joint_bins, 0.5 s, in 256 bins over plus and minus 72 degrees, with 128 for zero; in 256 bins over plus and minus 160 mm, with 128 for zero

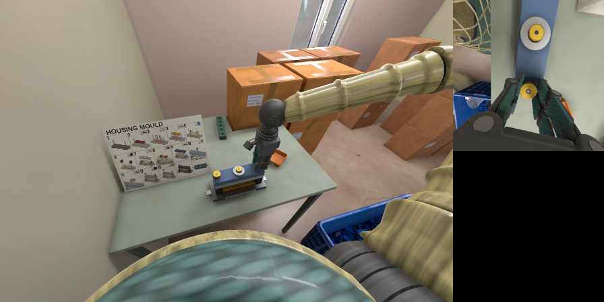R joints 145 55 35 139 105 65 163, 485 -244 140, 0 0 -100, 99 -11 0, 27. Torso joints 573. Base. Head -13 46. Camera 129 -19 623, 68 -16 -72, -23 -97 0

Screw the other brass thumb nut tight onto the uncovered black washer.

128 128 128 128 128 128 128 96 128 128 128 128 128 128
